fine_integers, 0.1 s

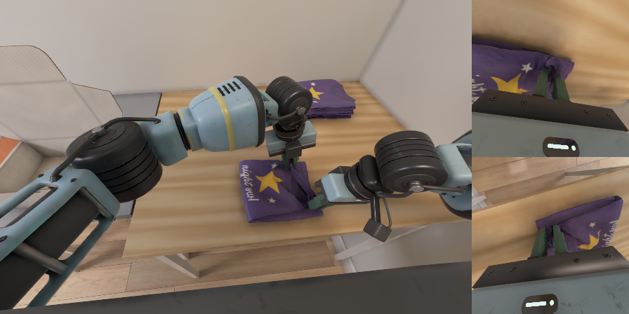R 369 -218 40, 12 26 -96, -4 97 26, 14. L 494 -185 43, -4 -24 -97, 2 -97 24, 12. Base. Head -5 52. Camera 204 -7 459, 61 -5 -79, -9 -100 0
36866,-21791,4027,-367,29862,3915,1362,49381,-18485,4326,28944,240,-662,1176,0,0,0,-881,9071

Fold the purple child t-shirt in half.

36844,-21839,4031,-256,29912,3369,1860,49349,-18681,4379,28816,201,-551,1821,1,-4,-1,-881,9068
